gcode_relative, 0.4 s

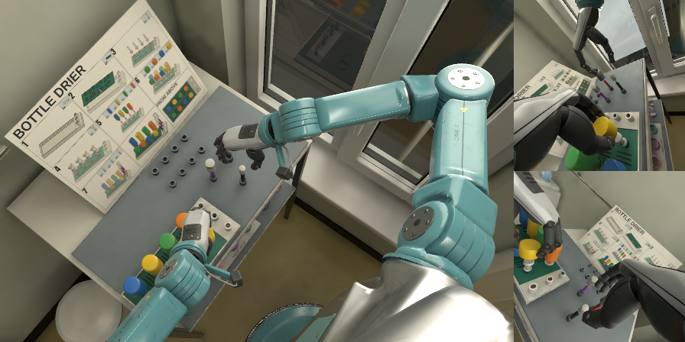R 433 -295 149, -2 10 -100, 97 24 1, 49, tips 15 15 124, 21 79 126, 4 79 125. L 412 -124 117, 1 -8 -100, -61 79 -7, 32, tips 15 -21 124, 22 -68 126, 4 -68 125. Base. Camera 216 -3 1035, 18 -31 -93, -85 -53 1

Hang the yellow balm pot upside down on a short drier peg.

T1 G91 G1 X-1.6 Y-1.5 Z-19.4 A-4.1 B-1.0 C1.4 S48.9
T2 G91 G1 X-0.1 Y-0.4 Z-19.6 A3.3 B0.2 C0.1 S16.9
